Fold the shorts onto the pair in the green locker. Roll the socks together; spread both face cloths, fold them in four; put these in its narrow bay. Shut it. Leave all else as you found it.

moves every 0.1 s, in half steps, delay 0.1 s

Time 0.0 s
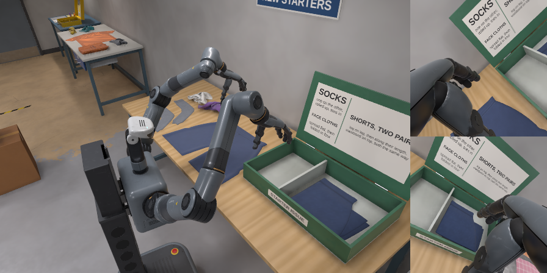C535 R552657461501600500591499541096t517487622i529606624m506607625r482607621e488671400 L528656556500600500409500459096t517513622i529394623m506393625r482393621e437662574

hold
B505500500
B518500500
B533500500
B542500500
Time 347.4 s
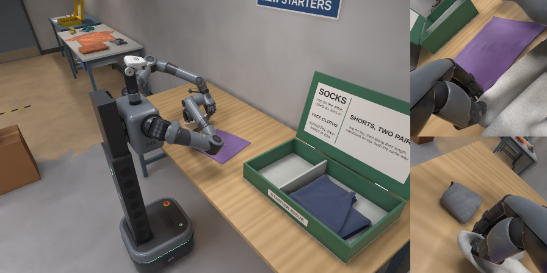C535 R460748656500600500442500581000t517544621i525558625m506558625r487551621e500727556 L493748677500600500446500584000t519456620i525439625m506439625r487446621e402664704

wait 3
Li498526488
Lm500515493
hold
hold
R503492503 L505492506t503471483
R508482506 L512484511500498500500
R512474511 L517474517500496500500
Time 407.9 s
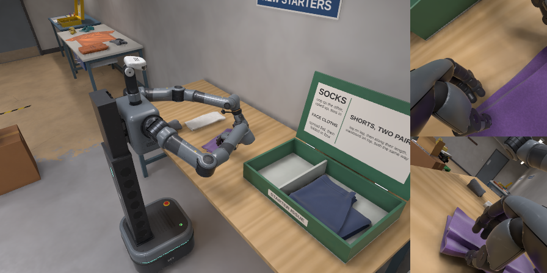C535 R513761600472592527434461565034t517522623i526572624m506573624r485572621e491719505 L540762632486598514430480569034t517478624i526428625m506428625r485428621e446702667

R505478496489500491500t500497500i500503500m500503500r500503500 L500478500484500484500t500503500i500498500m500498500r500498500
R503470497487500488500t500492500i501507500m500507500r499507500 L499472498486500486500t500508500i501493500m500493500r499493500
R500464500483500483500r500505499 L500464500487500488500t500507500i501493500m500494500r499493500
R497460503480500480500m500504500 L498462501489500491500
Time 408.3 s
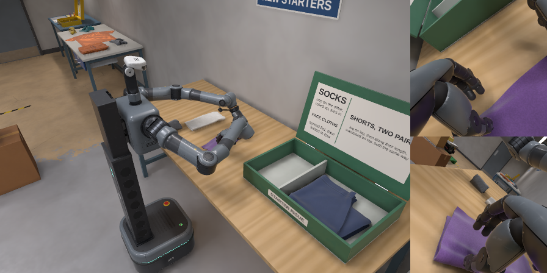C535 R514755599481597518431474568048t517515623i526579624m506579624r485579621e492713504 L541756631497600503429495570047t517485624i526422625m506421625r485421621e442703675

R497462503482500481500m500502500r500502500 L498466501492500494500
R498478501 L498482501
R500494500497500497500 L500494500
L502500499500500500500
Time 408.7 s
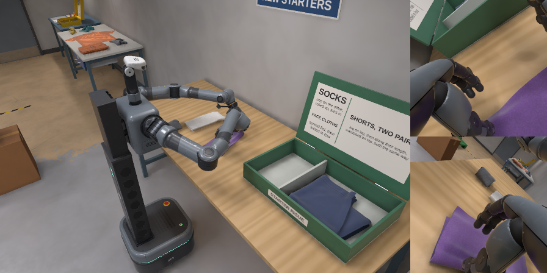C535 R514751599490599510430486570051t517513623i527580624m506581624r484581621e494709504 L541752632500600500429500570052t517487624i527419625m506419625r484419621e440703678

hold
R497500503 L495498504500498500500
R491500505499500498500 L488494513500492500500
R486500509t500501500i500499500m500499500r500499500 L478490527500486500500t500501500m500499500
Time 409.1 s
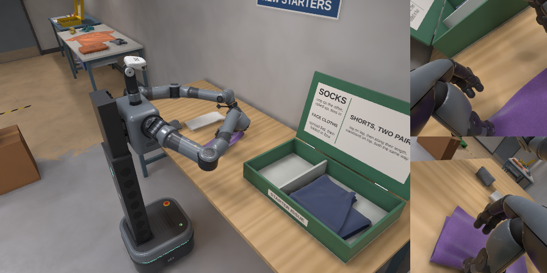C535 R513751600490599510430486570051t517513623i527580624m506581624r484581621e494709504 L540751632500600500427500568052t517487624i527419625m506419625r484419621e439703680

R480498514497500497500 L467484538500480500500e463488552
R475498516497500497500t500502500m500499500r500498500 L461482546500474500500t500501500i500499500m500499500r500499500
R473500518496502495500t500506500i500497500m500499500 L459480550500472500500t500501500m500499500
R475500516495502497500t500501500i500500501m500500501r500498500 L459484548500474500500t500501500i500498500m500499500r500499500
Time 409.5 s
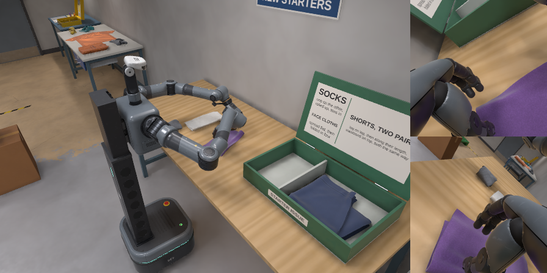C535 R509751603493599507430490570048t517515623i526579624m506580624r484580621e494709505 L532748642500600500416500554054t517488624i527418625m506418625r484418621e430701691

R477500517t500505500i500497500m500498500 L461486546500474500500t500501500i500499500m500499500r500499500
R477500517497500497500t500499500i500499500m500499500e505496506 L459488548500472500500t500501500i500499500m500499500r500499500
R478502514496500495500t500502500i500498500r500498500e504492502 L458490546500472500500t500501500m500499500r500499500
R478500514496502495500t500506500i500496500m500498500 L457494545500472500500t500501500i500499500m500499500r500499500
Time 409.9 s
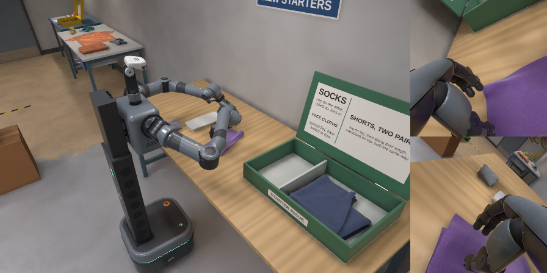C535 R504751606495600504430494571044t517517623i526577625m506579625r485578621e495708506 L523745652501600500407501536056t517489624i527417625m506417625r484417621e419700700

R478500514t500499500i500499500m500499500 L458498543500474500500t500501500m500499500
R480500514499500498500t500504500i500497500m500498500r500498500 L460500542500474503500t500501500i500499500m500499500r500499500
R479504512499500498500t500498500i500501500m500498500 L460502542500472503500
R479504512497500497500i500499500m500499500 L457502542500472500500t500501500i500499500m500499500r500499500e453492522
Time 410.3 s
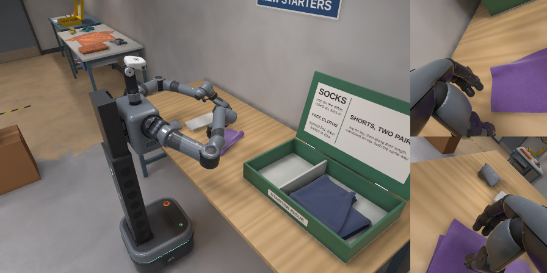C535 R500751609497600503430496572038t517520623i526574625m506577625r485576621e496709508 L515745661500600500401500516058t516490624i527416625m506416625r484416621e409700706

R478504514i500501500m500498500 L454502542500474500500
R479506512499502498500t500501500i500499500m500499500r500499500 L455504540500474500500t500501500i500499500m500499500r500499500
R481508511499502498500t500505500i500497500m500499500 L457506539500472500500
R481510511t500501500i500499500r500498500 L457504539501472502500t500501500i500499500m500499500r500499500
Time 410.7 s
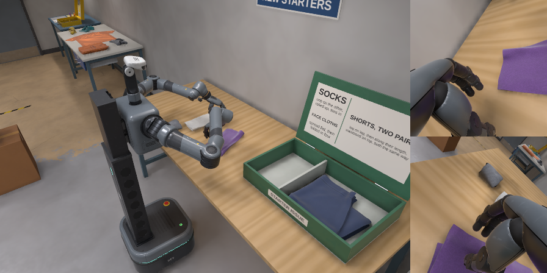C535 R495753611498600501431498572038t517520624i526574625m506575625r485575621e496710509 L505746670501600500400501496060t516491624i527415625m506415625r484415621e398699710

R481510511499500498500m500498500 L457504539501472502500
R481510511497500497500t500499500i500499500r500498500 L459506538500472500500r500499500
R482512510i500499500m500498500 L460508539498474501500
R484514509499500498500t500501500m500499500 L460508539498474501500t500501500i500499500m500499500r500499500
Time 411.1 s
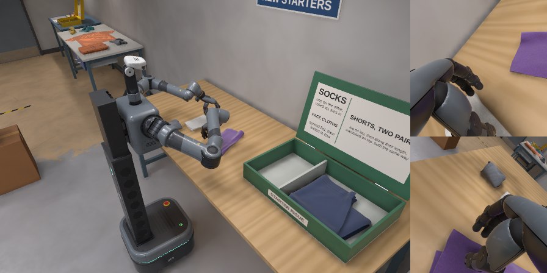C535 R491755614500600500431500572036t517520624i526572625m506573625r485573621e497711511 L496747678501600500403501476061t516491624i527415625m506415625r484414621e389699712

R484518509499502498500t500506499i500497499m500499499 L464508538501472502500
R485520510497502497500t500501500i500499500m500499500 L466514537501472502500
R485530507 L467522538500474500500e470498502
R490534506499500498500 L472528535500478500500e473496502
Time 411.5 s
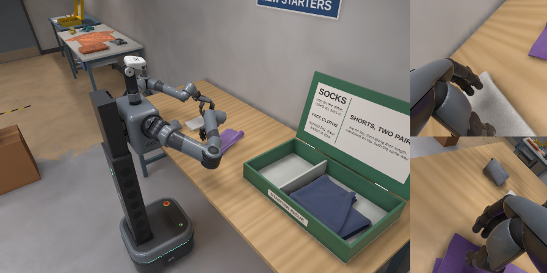C535 R488760615501600498432502573033t517523623i526571625m506572624r485573621e497714513 L489750687501600500410500457062t516492624i527414625m506414625r484414621e382698712

R493532504i500501500 L481526524500486500500
R497522503 L489520515501492502500
R497516500 L494514508501494502500
R497510500 L497508505
